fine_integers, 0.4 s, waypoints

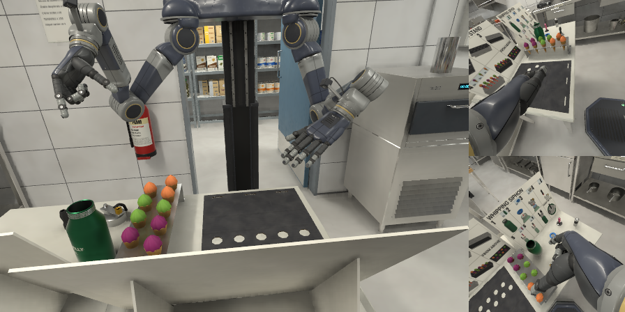R 466 -390 332, 43 54 -73, 45 -82 -34, 72, tips 15 -12 123, 15 105 124, 6 44 74, -10 40 66, -22 39 60. L 412 148 136, -28 -18 -94, -52 85 0, 28, tips 55 -104 74, 26 -141 101, 5 -154 102, -18 -145 97, -39 -121 88. Base. Camera 1067 -94 434, -91 4 -40, 7 100 -4
46611,-39033,33235,-24982,-4700,-7651,7189,1509,-1230,12298,1510,10540,12368,598,4377,7430,-987,4010,6586,-2156,3862,5973,41151,14779,13583,7618,-27035,1389,2802,5518,-10400,7421,2613,-14052,10072,454,-15351,10178,-1755,-14477,9745,-3934,-12066,8817,0,0,0

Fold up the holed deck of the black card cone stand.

46580,-39031,33241,-24987,-4708,-7664,7181,1492,-1200,12307,1497,10565,12417,571,4316,7389,-990,4017,6581,-2126,3827,6030,39348,17169,9577,3275,-26471,1156,2830,5568,-10375,7411,2688,-14298,9766,481,-15293,10214,-1787,-14525,9728,-3977,-12228,8509,-11,-20,-1
